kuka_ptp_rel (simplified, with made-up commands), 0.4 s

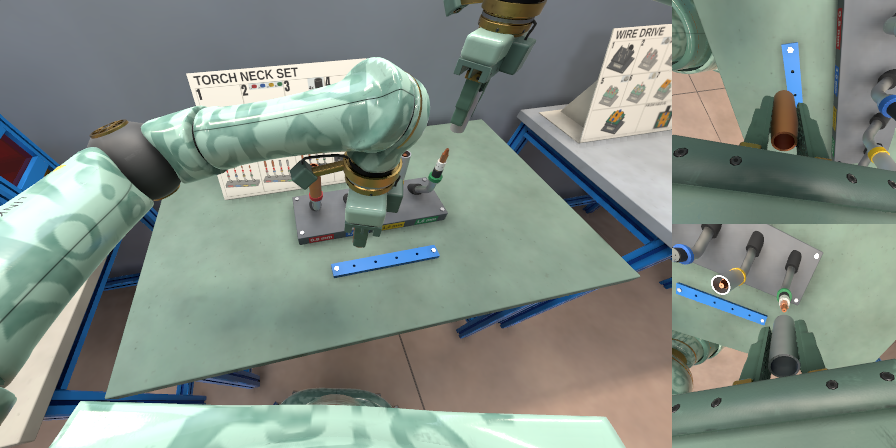R joints 120 33 -100 77 -113 117 135, 572 -211 279, 0 0 -100, 75 -66 0, 25. L joints 90 6 -77 103 132 -132 -134, 392 -35 171, 0 1 -100, 99 -14 -1, 24. Torso joints 281. Base. Camera 163 2 507, 59 1 -81, 2 -100 0

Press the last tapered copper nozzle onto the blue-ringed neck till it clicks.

R: GRIP(0.0)
L: PTP_REL {A1 10.20, A2 -2.49, A3 1.00, A4 -18.74, A5 6.31, A6 -1.15, A7 1.46}
L: GRIP(0.0)
